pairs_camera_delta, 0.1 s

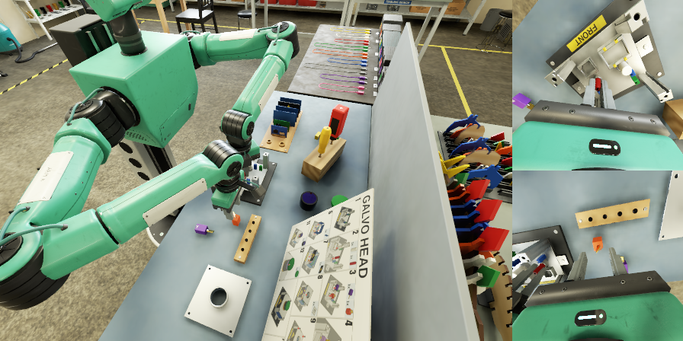R -67 112 681, 4 65 76, -32 72 -61, 42. L -44 11 799, 4 66 75, 90 -34 26, 11. Base. Camera 666, -3 -66 -75

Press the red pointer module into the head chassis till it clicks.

R: position x=+1 y=+4 z=+4 | L: position x=+0 y=+2 z=+4 rotation rx=+0.4 ry=-0.1 rz=+0.1 grip=-11 | base forward=+0 left=+0 turn_left=+0.0
